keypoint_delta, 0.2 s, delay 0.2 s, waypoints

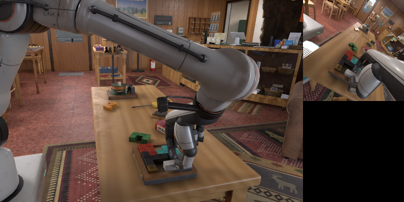R 76 328 493, -2 100 -2, -25 1 97, 5, tips 24 47 155, 25 83 157, 9 64 89, -14 61 80, -31 60 73. Base. Camera 361, 1 31 95, 100 -3 0

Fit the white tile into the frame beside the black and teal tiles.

R501505500499499504501499495t502517492i503485492m500500502r500500500l501500501 B500500500
